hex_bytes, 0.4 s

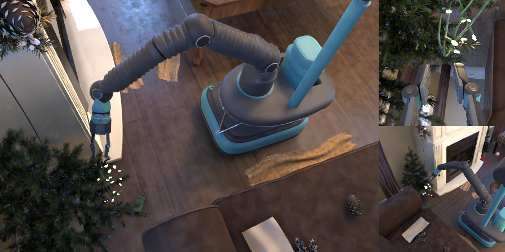R -278 1073 440, -8 73 -68, 98 18 8, 30. Camera 1532, 4 89 46, 100 -5 0

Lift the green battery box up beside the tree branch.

8ACB1658F7F7801810508
